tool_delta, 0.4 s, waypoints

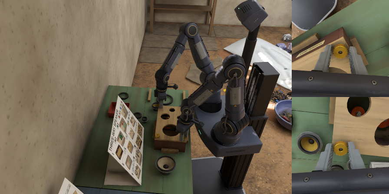R 102 1096 1325, 0 100 0, 9 0 -100, 28. L 219 1098 1042, 0 100 0, -64 0 -77, 32. Base. Camera 1209, 0 61 79, 100 -1 0

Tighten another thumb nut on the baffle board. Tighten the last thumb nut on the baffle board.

R500500500500500504472 L500500500500500504468 B500500500
